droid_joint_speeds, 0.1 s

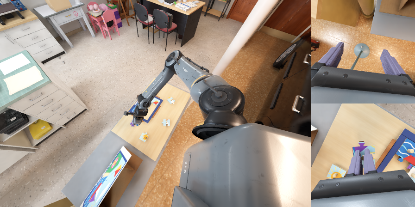R joints 60 60 -109 105 -23 -27 -90, 425 -273 84, 36 18 -92, 45 -89 0, 10. L joints -27 -7 25 138 38 -97 102, 245 423 212, 23 12 -96, -25 -95 -18, 94. Torso joints 647. Base. Head -73 61. Camera 179 -62 902, 14 -46 -88, -96 -29 0

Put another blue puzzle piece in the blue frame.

[0.00, -0.01, -0.03, 0.05, -0.02, -0.34, 0.71, 0.99, 0.00, 0.00, 0.00, 0.00, 0.00, 0.00, -0.01, 0.00, 0.001, 0.000, 0.000, 0.00, 0.00, 0.00]
